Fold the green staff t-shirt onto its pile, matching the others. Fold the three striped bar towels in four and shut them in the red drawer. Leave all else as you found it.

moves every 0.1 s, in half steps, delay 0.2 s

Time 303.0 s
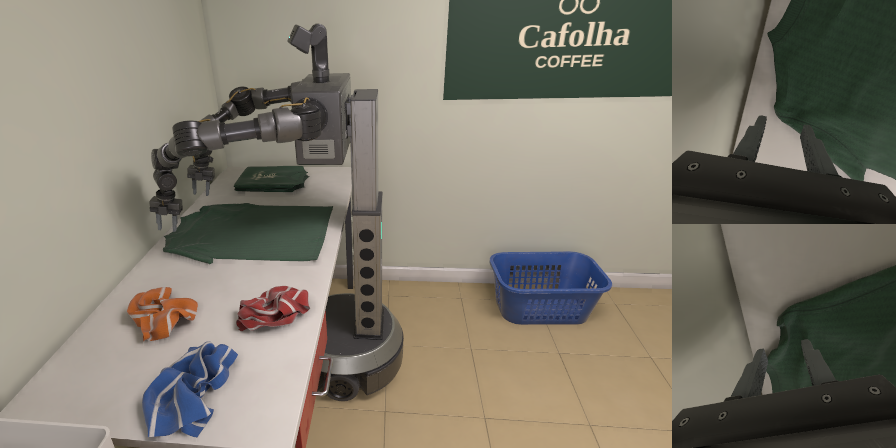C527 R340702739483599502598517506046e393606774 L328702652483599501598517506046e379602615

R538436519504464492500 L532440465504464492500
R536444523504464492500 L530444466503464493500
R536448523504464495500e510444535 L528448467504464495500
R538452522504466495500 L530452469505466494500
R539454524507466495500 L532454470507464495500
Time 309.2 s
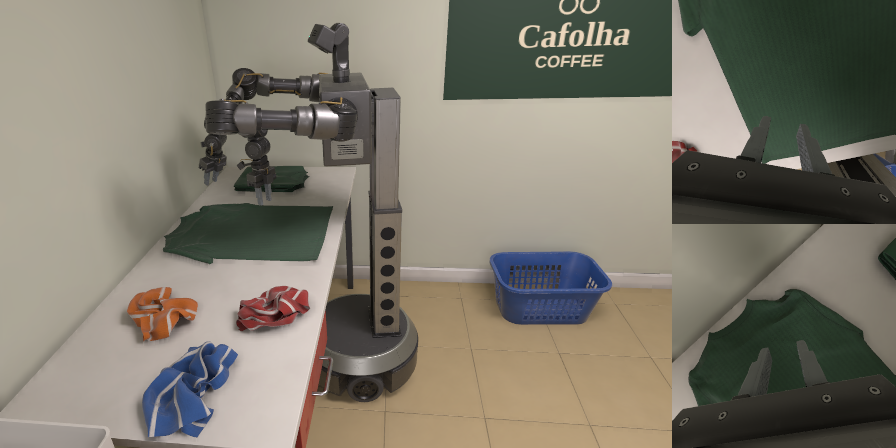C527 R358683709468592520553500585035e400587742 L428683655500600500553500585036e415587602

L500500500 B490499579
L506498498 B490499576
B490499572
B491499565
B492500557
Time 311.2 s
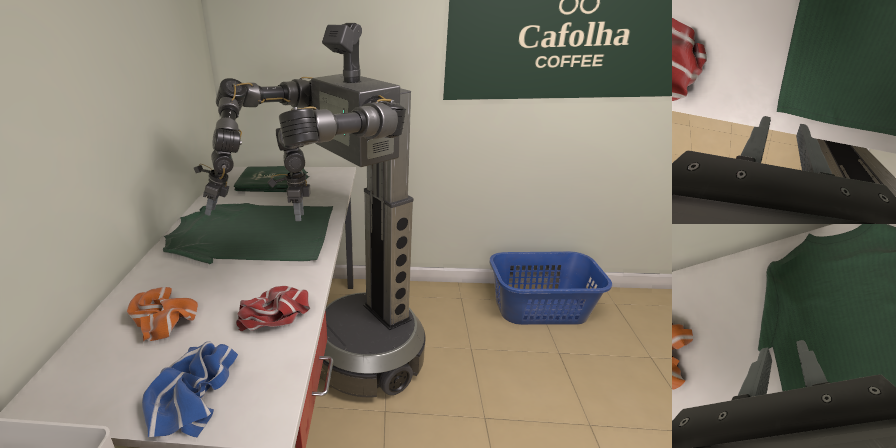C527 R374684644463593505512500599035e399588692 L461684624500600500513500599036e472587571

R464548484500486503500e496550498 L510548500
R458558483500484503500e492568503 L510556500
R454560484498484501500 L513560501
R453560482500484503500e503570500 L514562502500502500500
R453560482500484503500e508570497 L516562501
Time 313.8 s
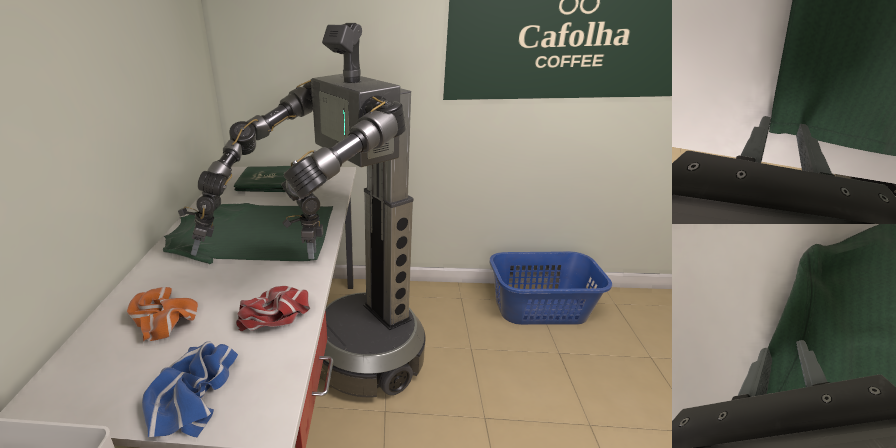C527 R354723638459591495488500599035e407627688 L470725626500600500514500599036e474625573

R500514500 L500514500
R500508500500500500497 L501510502
R500508500500500500494 L501508502500500500494
R500506503
R501506504500500500490 L501506504500500500490
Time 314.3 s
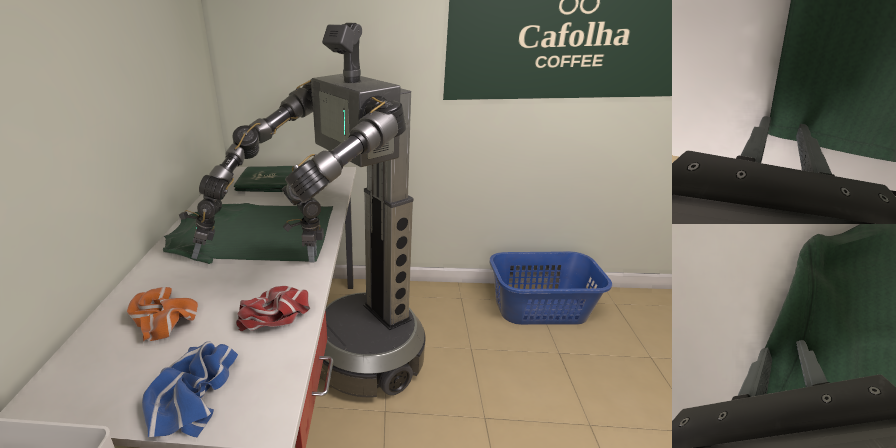C527 R354726638459591495488500599035e409631687 L470728626500600500514500599036e474628573

R499506506 L501506504
R499506506500500497490 L501506504500500500494
R499506508 L500506507
R499506508502500499490 L501506504500500500495
R499506508500500500490 L500506507
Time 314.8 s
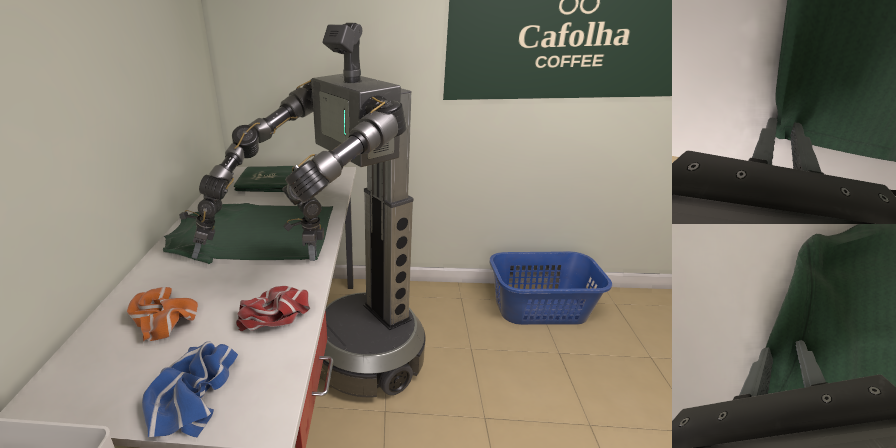C527 R354726639459591495488500599025e408630688 L470728627500600500514500599020e474628573

R499506508500500500490 L502506506499500498495e489500513
R499506508500500500494 L500506507
R499506508502500499494 L500506507500500500497
L500506507500500500500
R499506506 L502506506500500500497
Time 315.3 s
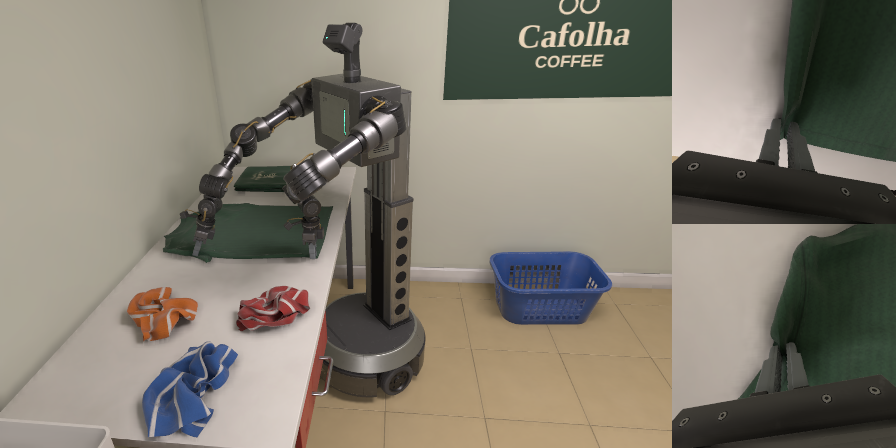C527 R354726641459591495487500599007e406629690 L470728628500600500514500599007e472628575

R499506506
hold
hold
hold
hold
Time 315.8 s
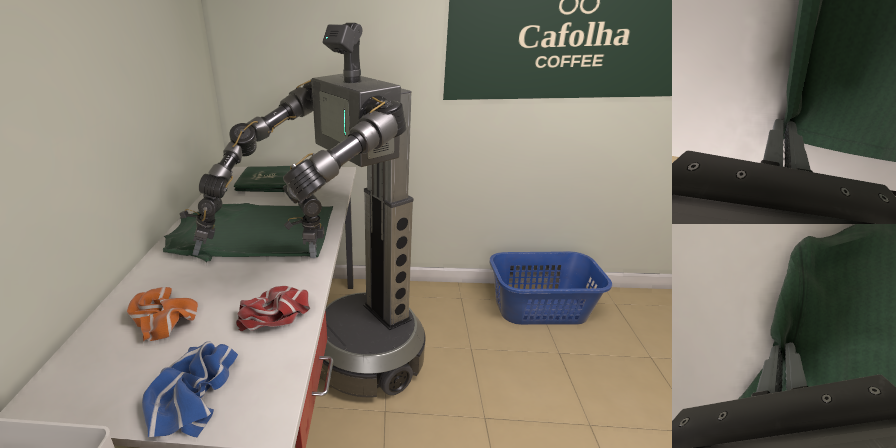C527 R354726641459591495487500599007e405629690 L470728629499600500514500599004e472628576

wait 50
R499498506500502500500 L502500503
R499490506500504500500 L502490503
R500478507500504500500 L502480506
R501470509500506500500e480480517 L500470507
R503464515500508500500 L503468510
R502464516497508500500 L502466513
R502464520497510500500 L503468518
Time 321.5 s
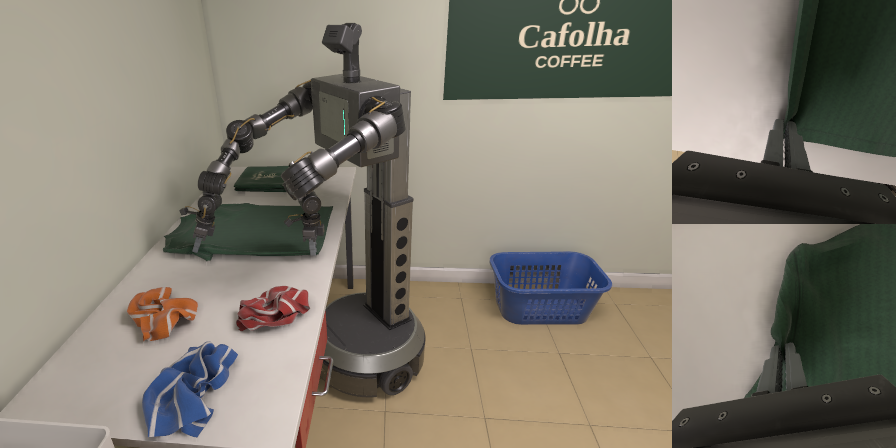C527 R354722643459591496491500600007e401625694 L470723630500600500514500599004e470624576

R503468525494512499500 L503472522
R505468528493512500500 L503476525
R503472532493512500500 L504478527
R503478532493512500500 L505482528
R503486532493512500500 L504488527497500500500
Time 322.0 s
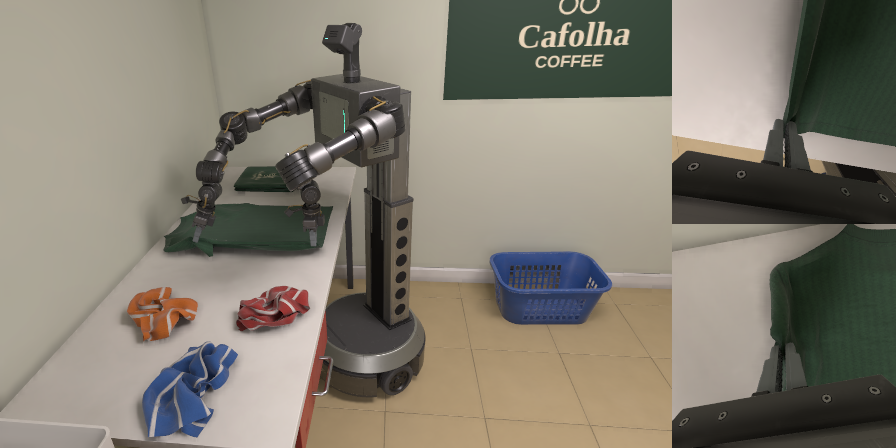C527 R355713648459591496500504600007e393618704 L471716635500600500514500599004e465620581

R505490531493512500500 L504492527
R506492533493512500500 L503494525497500500500
R506492533493512500500 L504496527
R504494534491512501500 L504496527497500500500
R503496532491512501500 L506496525496500501500
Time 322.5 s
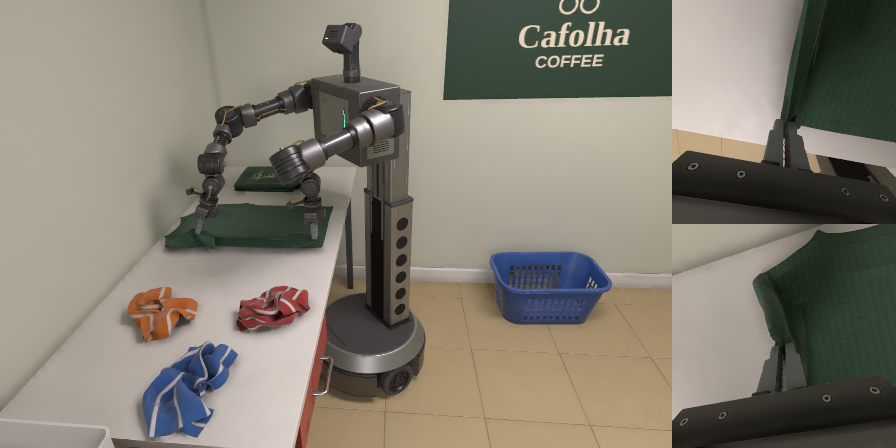C527 R356710657458591495510511599007e388616714 L472713642500600498514502599004e460619590

R505498531490510500500 L505498524
R504500529491510501500 L503500525e482492540
R503502528491510501500 L503502522498500501500e480486541
R503506525491510501500 L502504520496500501500
R503510525490510503500 L504508519
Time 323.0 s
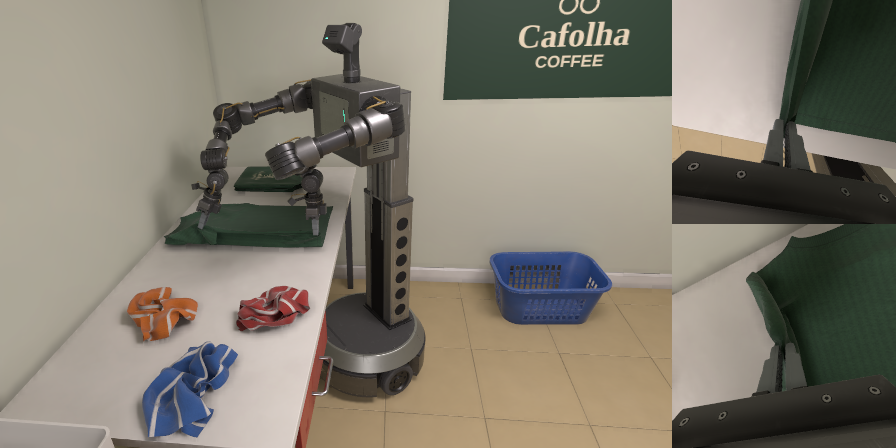C527 R357709664456589491520519596006e385616724 L473713648499600496514504599004e454618600

R505514524490510503500 L502510520497500500500
R505516524490510503500 L504512519
R503516522490508503500 L503514518498500501500
R503518525490510503500 L503514518498500501500
R505522524490510503500 L503518518497500500500
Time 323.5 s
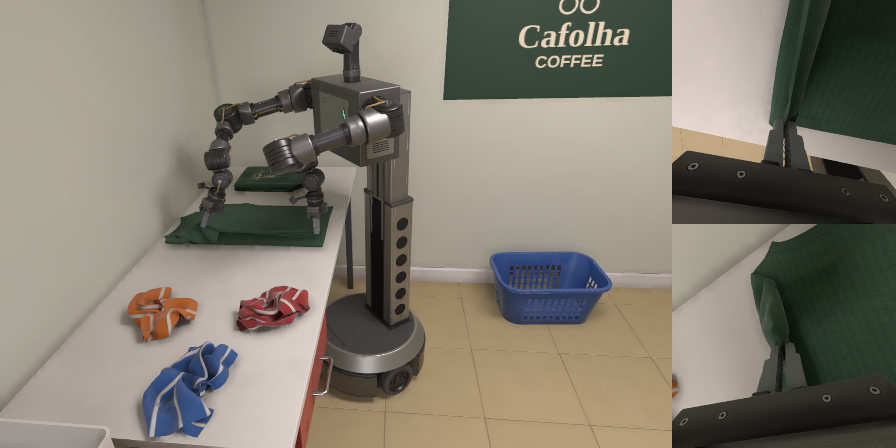C527 R358712670454588487527528592006e384620733 L473715653499600494514506599004e452620608

R503524522492510503500 L504522517497500500500
R504528519492510503500 L503524515
R502526516492508503500 L501522512498500501500
R502522513495506503500 L501518509498500501500
R503516510497504502500 L502514506
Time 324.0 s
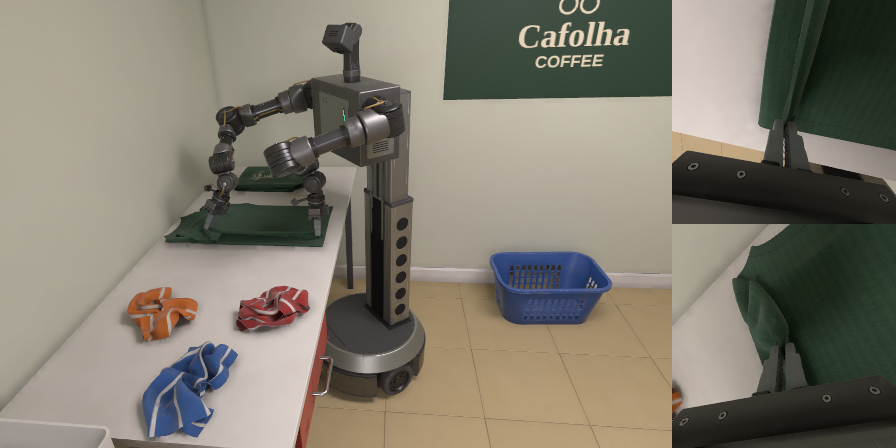C527 R359718676450585485534535587006e385625740 L474720657499600492514508599004e452625614

R501508504498504501500 L502508503
hold
hold
hold
hold
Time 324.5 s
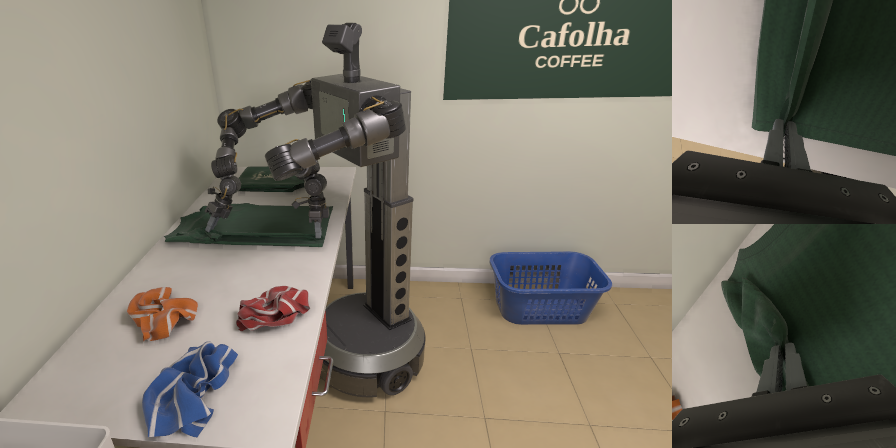C527 R359721677449584485536537585006e385627741 L474723658499600491514509599004e452627615

hold
hold
R507500500503500498506 L498502501502500499510
R513502501508498494513 L495502503504500499512
R512504504513498491500e500492473 L495504506507500500500
R507504510518498487507e500488466 L499506508509500499512
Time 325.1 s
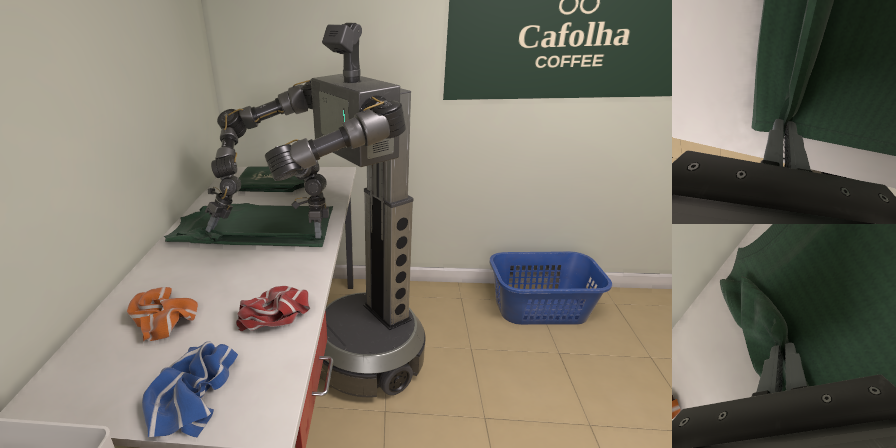C527 R360721678451586487536533587019e385626740 L474723659499600493514507599014e453627614

R504504517521500488500 L500508514509500499500
R503506525522500487500 L502508520509500499500
R506508533521500485500 L504508529
R505508538521500485500 L506508533504500499500
R505506541521498485500 L506504535504500499500
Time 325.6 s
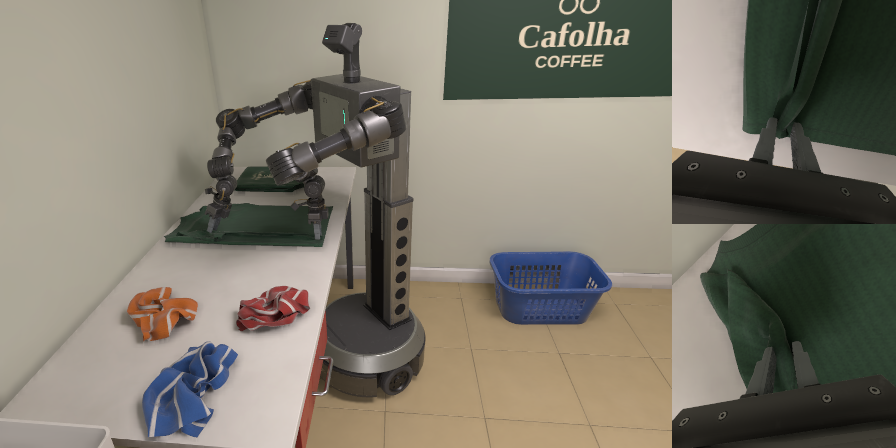C527 R362723682460592501538515591023e385624733 L474725663500600499514501599020e454630612

R506504543520498486500 L504502534507500500500
R506502543513500491500 L504502534509500499500
R506502543505500494500 L506502533512500499500
R506502543501500494500 L505500531512500499500
R506502540498500494503 L504500527509500499504e511522487
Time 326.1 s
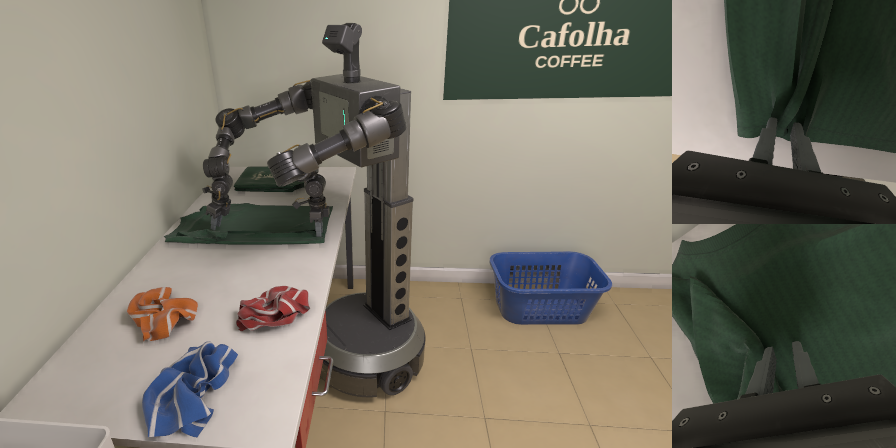C527 R363724694470595513538500592023e385624734 L475726672501600506514494599020e454633615

R506498533 L503498522509500499500e509516491
R504494527498500497505 L504494517506500498508e504508495
R503486518497500495500 L501484509504500499500e497492500
R502476513498500494506 L501474504500500500506
R500458507498500494500 L500460497
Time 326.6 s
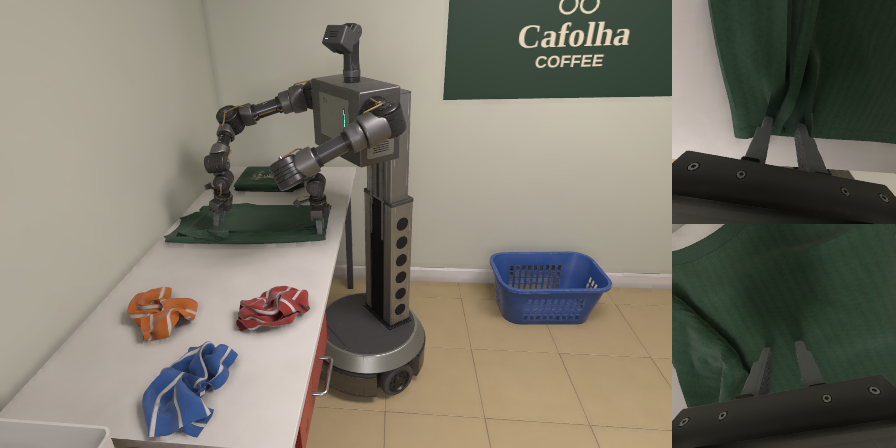C527 R364723700473596511538500592030e384622743 L476724676502599512514488598030e455635614

R501444502 L500446490496500501500
R499428496499500496500 L498434480494500502500
R500422493499500496500e491434504 L497430475491500501500
R498422494498500494500e491426501 L496436473490500500500e478416513
R500434497e496434501 L497448475490500500500e481416521
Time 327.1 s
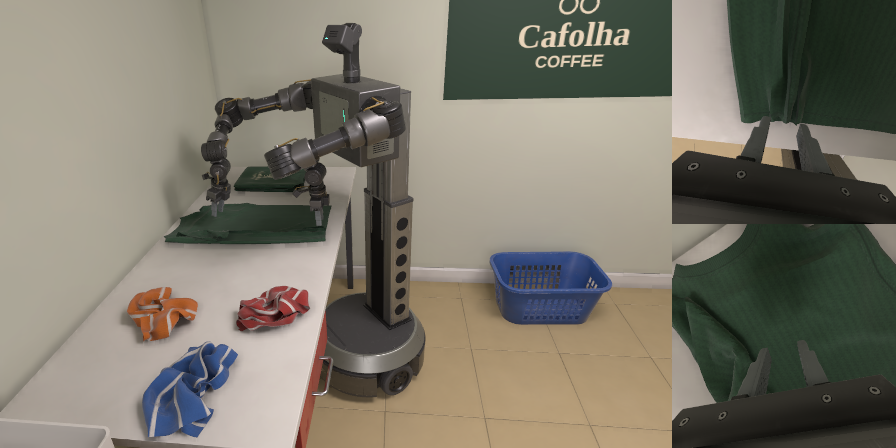C527 R364706700478597509538500592036e382612747 L475709672501600507514493599036e451623615

R500462500499502496500e498462501 L498470484493500500500e488444518
Le495474511
R500500500500500500500
L500500500
hold
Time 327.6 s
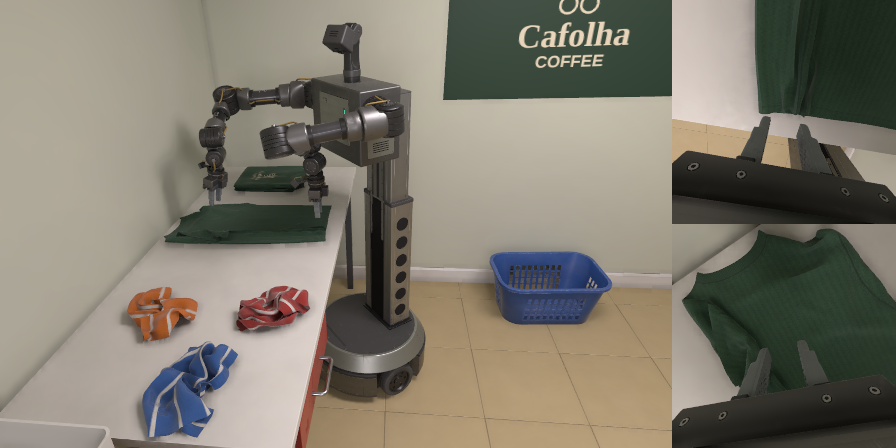C527 R364699700480598509539500592036e381603747 L475703670501600503514497599036e448611618

hold
hold
L500510497500500500497
L501522492498500501493
L502536486
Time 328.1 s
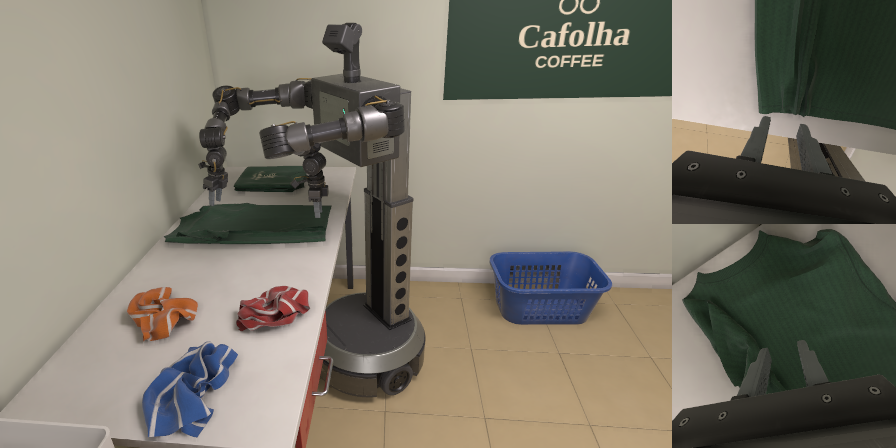C527 R364700700479597509538500592036e381603747 L475704670501600503514497599036e448611618

L506544484498500501490
L506550481
L505552479498500501496
L503550480
L506544484498500501500
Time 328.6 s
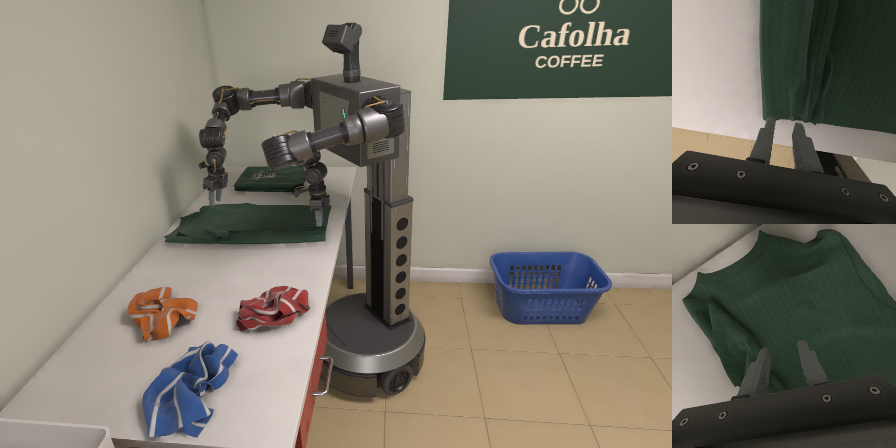C527 R364700700479597509538500592036e381603747 L476715666500600502514498599020e451621615

L504534488498500501500
L503526493
L500524497
L500526497e514532492
L499524498e516536488
